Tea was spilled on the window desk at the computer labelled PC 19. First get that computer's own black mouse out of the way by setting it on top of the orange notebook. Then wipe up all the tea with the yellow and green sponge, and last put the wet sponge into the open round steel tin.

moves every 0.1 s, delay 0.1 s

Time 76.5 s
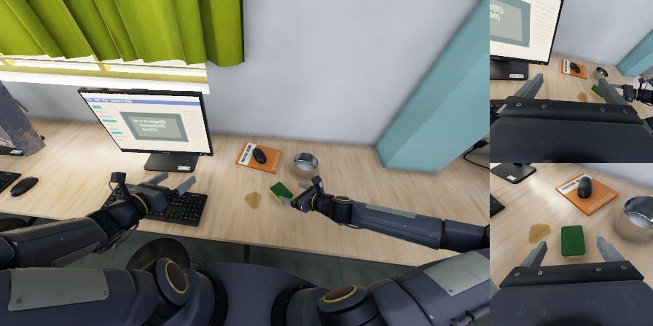C550 R546667352452559565580500560099e630595274 L448618334544530584588470464110e434534244

R497505504500500500497
R493512508500500500492
R490519513
R488524516500500500487
R487526517
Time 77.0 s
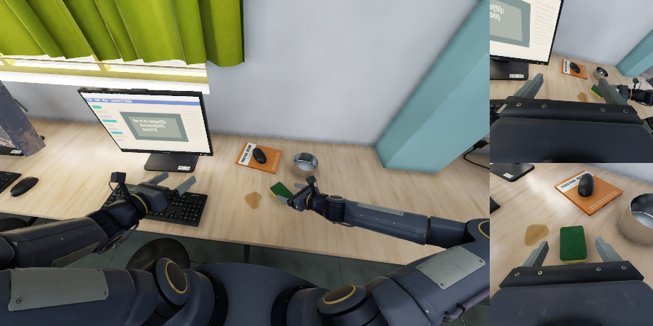C550 R543673357452559565580500560087e629601279 L448618334544530584588470464110e434534244

R488525515500499499500
R492520510
R495515505
R498507501
hold
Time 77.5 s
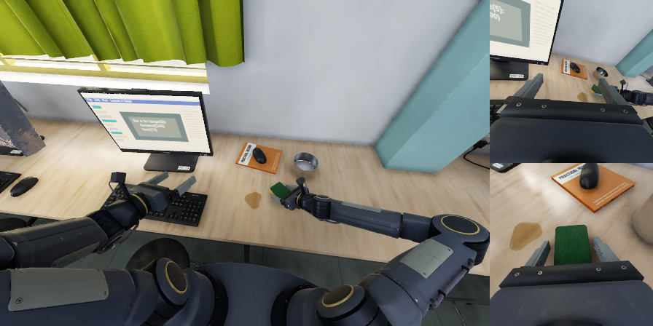C550 R538685362451559564580500561086e626615287 L448618334544530584588470464110e434534244

hold
R500499499500500500460
hold
hold
hold
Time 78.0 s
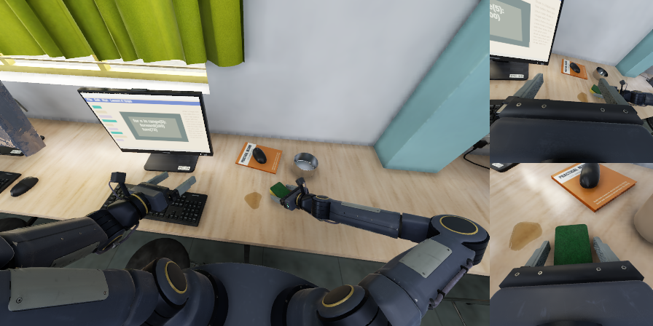C550 R538685362451560564580500561086e626615287 L448618334544530584588470464110e434534244

hold
hold
hold
hold
hold
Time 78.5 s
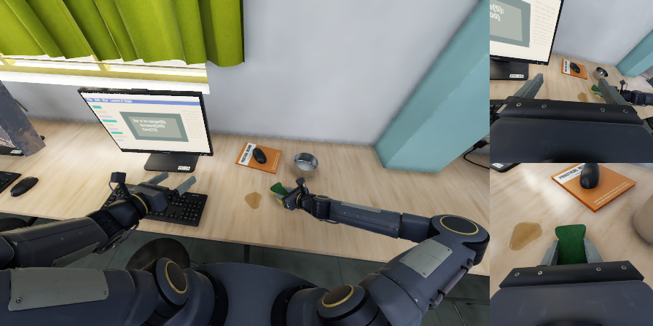C550 R538684362451559564580500561047e626615287 L448618334544530584588470464110e434534244

hold
R499493500
R499485500
R496479499
R494477498
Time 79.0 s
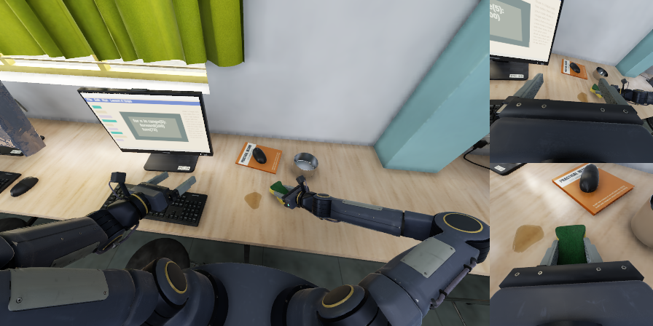C550 R538679363451559564580500561047e626610288 L448618334544530584588470464110e434534244

R493480498
R493485498
R496492499
hold
hold
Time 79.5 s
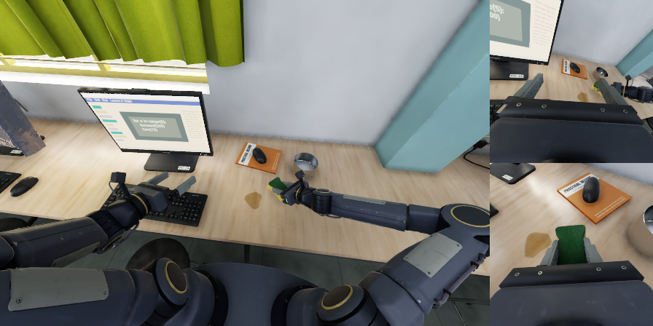C550 R535673362451560564580500560047e625604289 L448618334544530584588470464110e434534244

R490500495500502500500
R478500490500504500500
R465501485500505500500
R457501481501507500500
R453502479501508500500
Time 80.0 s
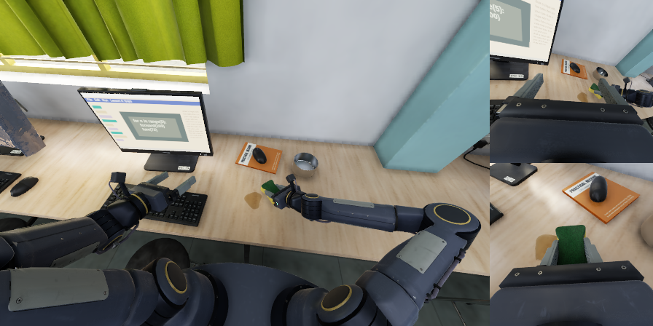C550 R522674356456559568584500554047e620617297 L448618334544530584588470464110e434534244

R454504479500508500500
R460510481500506500500
R470515486500504500500
R479519490
R488521494
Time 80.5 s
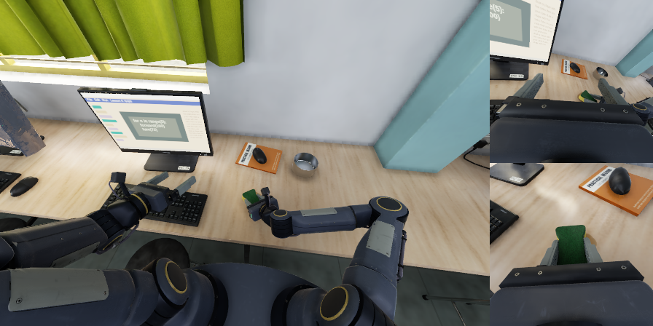C550 R505679348463559571589500546047e606632310 L448618334544530584588470464110e435534244

R502515500
R513508506
R521504509
R524502511
R525501512
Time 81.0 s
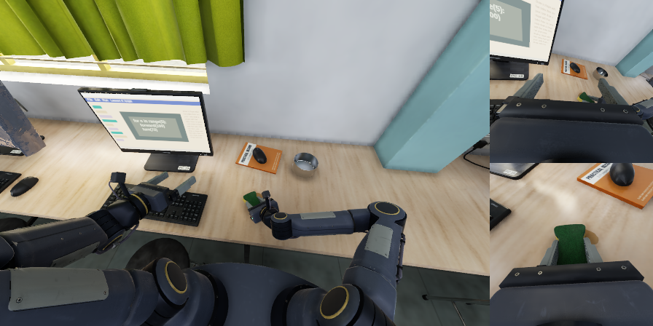C550 R509685351462559571588500547047e606636308 L448618334544530584588470464110e435534244

R524500513
R517500517
R506500517
R492500509
R482500499
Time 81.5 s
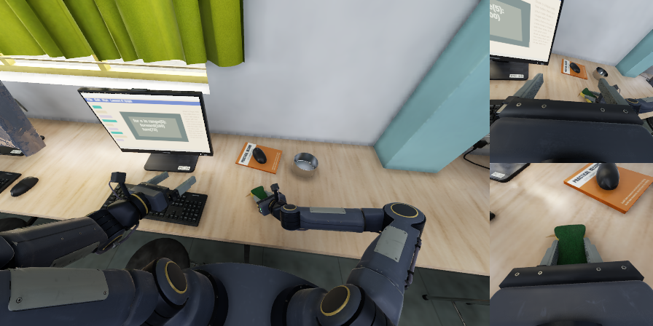C550 R516685358462559571589500546047e613630304 L448618334544530584588470464110e434534244

R476500492
R474500488
R474500487
R475500488
R478500497e480511511
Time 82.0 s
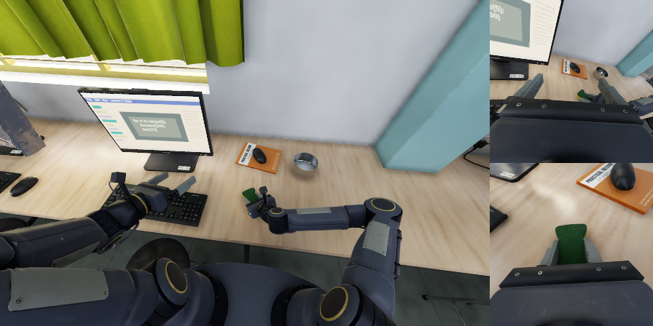C550 R504685354463559572589500546047e604635310 L448618334544530584588470464110e434534244

R484500507
R498500513
R512500514
R522500514
R525500513
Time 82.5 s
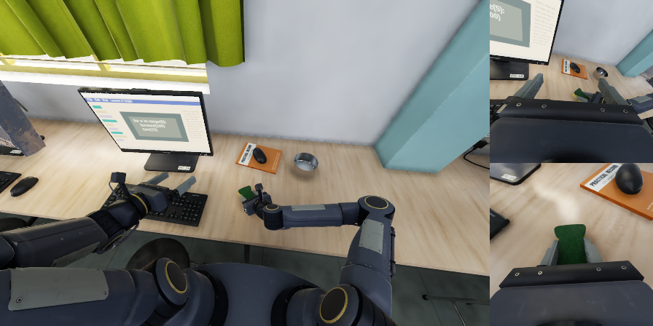C550 R502685358462559571589500547047e600636313 L448618334544530584588470464110e435534244

R525501512
R525498512
R522487510
R518475508
R516464508500501500500
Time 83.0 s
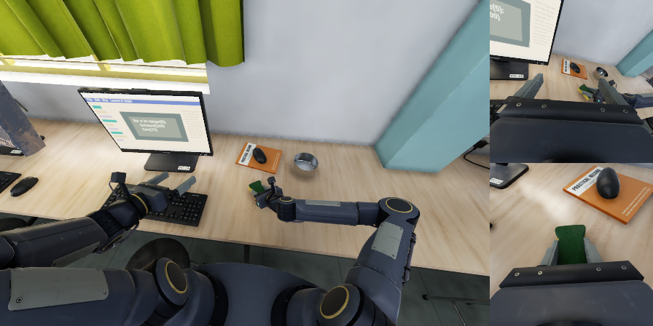C550 R514682365463559571589500546047e609629307 L448618334544530584588470464110e434534244

R518460509498503499500
R527465514495506499500
R537475519492510499500
R544485523491513499500e505463488
R547490524490515498500e501469491
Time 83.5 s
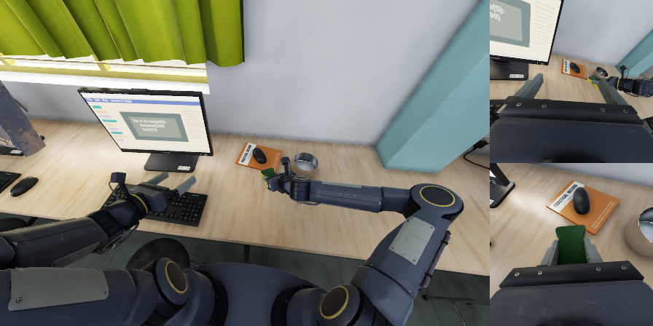C550 R529665373472566570593502536047e614605303 L448618334544530584588470464110e434534244

R548493524489516498500e499473493
R549492524488516498500e496476496
R548493523488515498500e496484498
R549493523489515498500
R548494522489515498500
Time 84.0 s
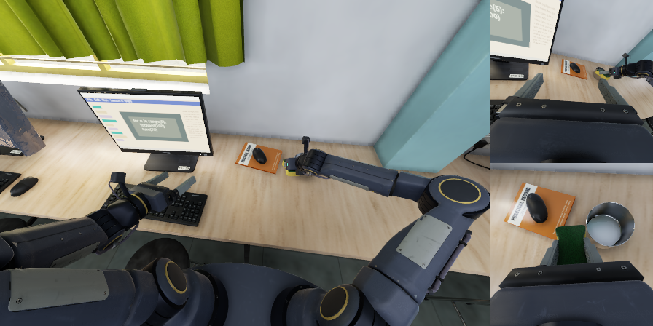C550 R554662386492580560600504508047e613592300 L448617334544530584588470464110e435534244

R544493520490515498500
R534495516492512498500
R524496511494508498500
R513497506497504499500
R506498502499502500500
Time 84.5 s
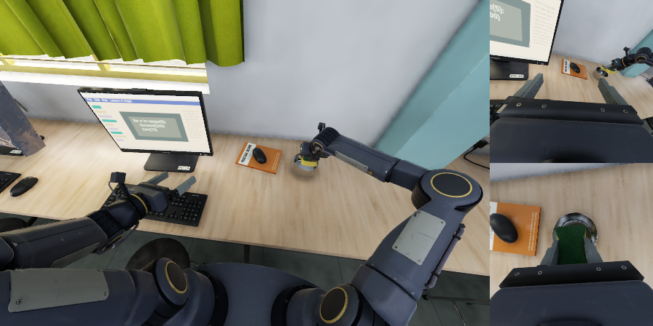C550 R572659395506588547599500487047e610590303 L448617334544530584588470464110e435534243

hold
hold
hold
R501505507
R503513514
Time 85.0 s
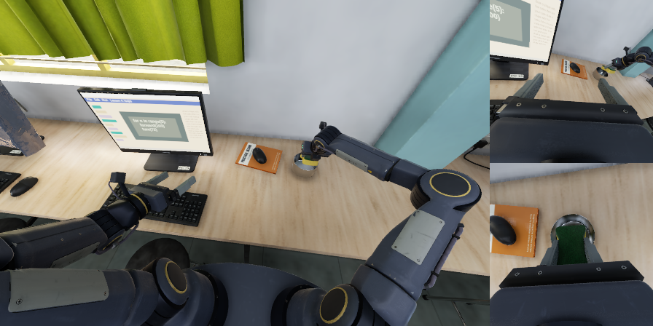C550 R573659396506588547599500486047e609591303 L448617334544530584588470464110e435534244

R504521517
R504525515
R502526509
R500524502e499518506
R500522499
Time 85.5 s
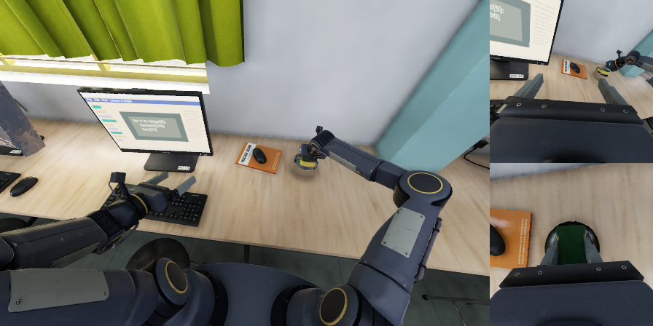C550 R575672403506588546599500486047e606599308 L448617334544530584588470464110e435534243

R500522498
R500518499
R500514499
R500511499
R500510499
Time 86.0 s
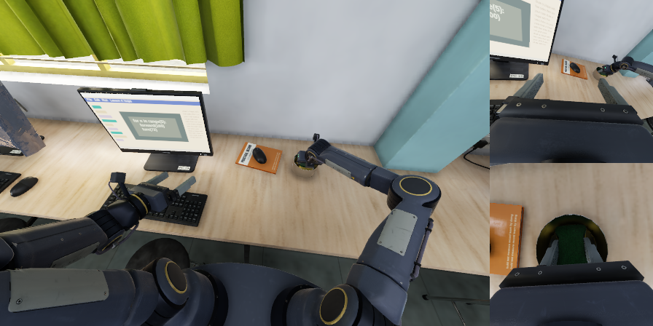C550 R575682403506588547599500486047e607606310 L448617334544530584588470464110e435534244

R500506499
hold
hold
R500501500
R500501500500500500521
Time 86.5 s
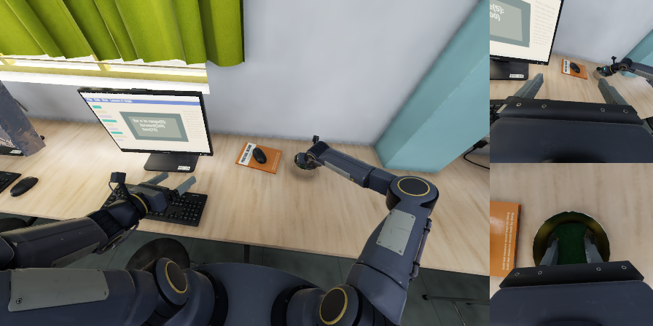C550 R575683403506588547599500486047e607607310 L448617334544530584588470464110e435534244

hold
hold
hold
hold
hold
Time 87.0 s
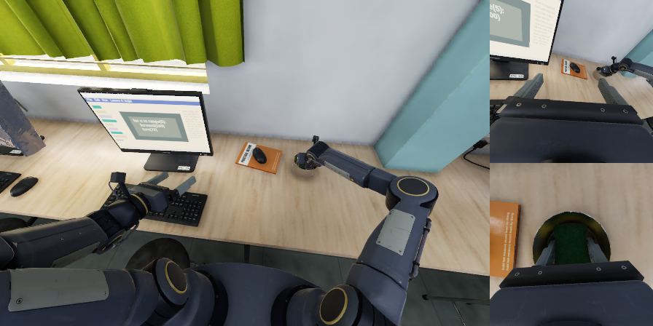C550 R575684403506588547599500486066e606607310 L448617334544530584588470464110e435534244

R500497499
R500489498
R500479498
R499468498
R499461497
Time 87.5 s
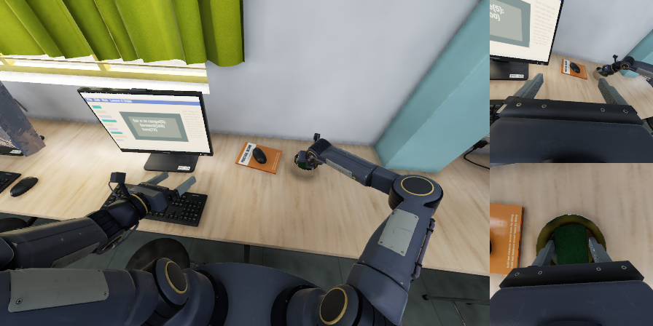C550 R575678402506588547599500486068e607604309 L448617334544530584588470464110e435534243

R499459494501500499500
R498459490503500499510
R497463480507500499500e512475479
R496468470512500498520e518473469
R495473462515500498500e517470464
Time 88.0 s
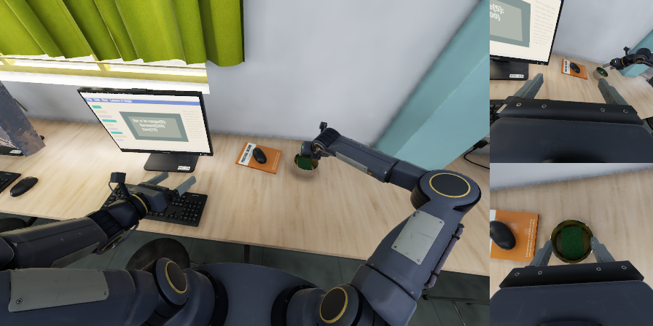C550 R574658396508584553599500486082e610591303 L448617334544530584588470464110e435534243

R494476460516500498508e515473463
R494478460516500498500e513478465
R494480464515500498504e511486471
R494484472512499498500
R496490481508500499500
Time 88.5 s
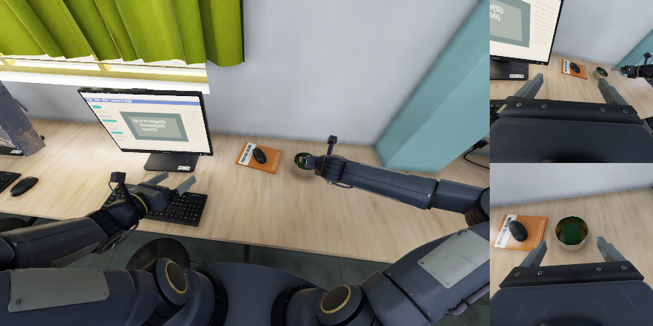C550 R571646377510565575599500486100e618578285 L448617334544530584588470464110e435534244

R498495490
R499498496501500500500
R500499499
hold
hold
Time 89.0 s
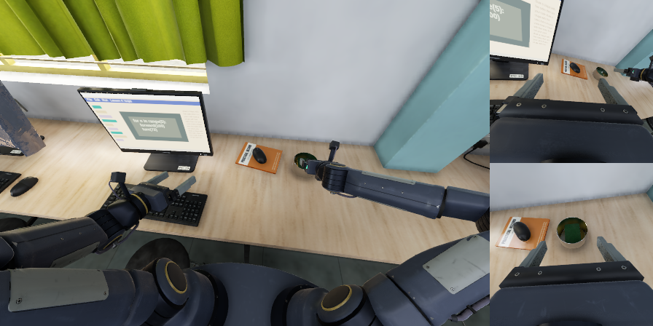C550 R571644373511562578599500486100e619577281 L448617334544530584588470464110e434534244

hold
hold
hold
hold
hold
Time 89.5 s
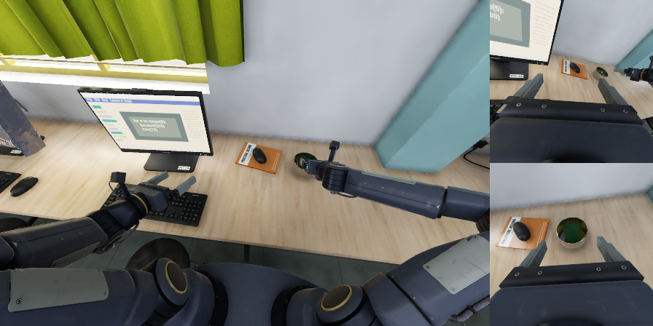C550 R571644373511562578599500486100e619577281 L448617334544530584588470464110e434534244

hold
hold
hold
hold
hold
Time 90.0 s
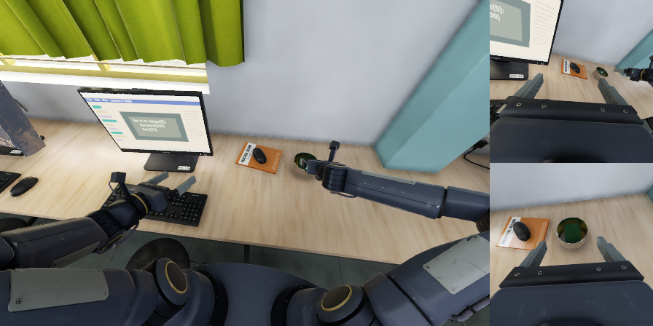C550 R571644373511562578599500486100e619577281 L448617334544530584588470464110e434534244

hold
hold
hold
hold
hold
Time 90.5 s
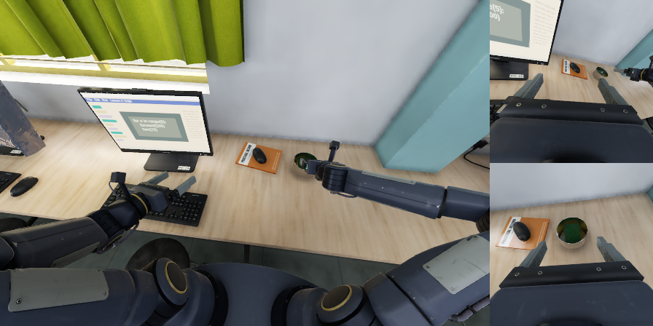C550 R571644373511562578599500486100e619577281 L448617334544530584588470464110e434534244

done
